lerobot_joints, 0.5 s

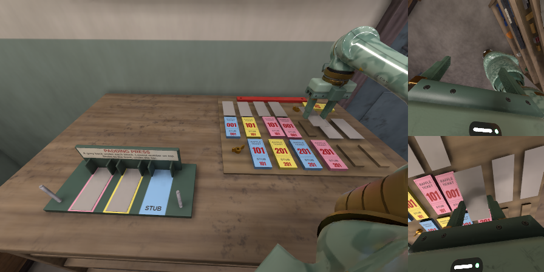R joints 117 105 -86 95 138 -134 78, 330 -631 82, 0 -1 -100, -63 -78 1, 49. L joints -30 76 62 139 148 -138 91, 320 403 58, 0 0 -100, 0 -100 0, 110. Torso joints 195. Base. Head -37 41. Camera 200 -51 384, 60 -45 -66, -60 -80 0
{"right_j1.pos": 117.3, "right_j2.pos": 104.8, "right_j3.pos": -85.9, "right_j4.pos": 94.7, "right_j5.pos": 137.8, "right_j6.pos": -134.5, "right_j7.pos": 78.2, "right_grip.pos": 45, "left_j1.pos": -30.2, "left_j2.pos": 76.0, "left_j3.pos": 62.0, "left_j4.pos": 138.9, "left_j5.pos": 147.9, "left_j6.pos": -137.8, "left_j7.pos": 90.7, "left_grip.pos": 100, "t1.pos": 195.0, "forward.pos": 0.0, "left.pos": 0.0, "turn_left.pos": 0.0, "pan.pos": -36.8, "tilt.pos": 41.5}

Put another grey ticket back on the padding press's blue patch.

{"right_j1.pos": 99.2, "right_j2.pos": 97.7, "right_j3.pos": -62.3, "right_j4.pos": 105.7, "right_j5.pos": 154.1, "right_j6.pos": -144.4, "right_j7.pos": 105.6, "right_grip.pos": 40, "left_j1.pos": -30.1, "left_j2.pos": 76.0, "left_j3.pos": 61.9, "left_j4.pos": 138.9, "left_j5.pos": 147.8, "left_j6.pos": -137.6, "left_j7.pos": 90.6, "left_grip.pos": 100, "t1.pos": 195.2, "forward.pos": -0.1, "left.pos": -0.1, "turn_left.pos": 0.0, "pan.pos": -36.8, "tilt.pos": 41.5}
